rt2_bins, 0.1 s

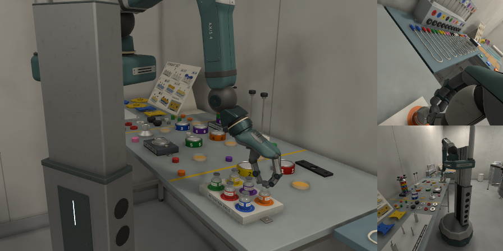R 26 -512 82, 5 -5 -100, -17 -99 4, 11, tips 15 33 124, 24 59 125, 6 59 125. Base. Camera -742 -731 444, 83 48 -27, 51 -86 1

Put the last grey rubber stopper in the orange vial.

0 128 127 125 128 128 128 255 128 127 128 128 128 128 128 128 128 128 128 128
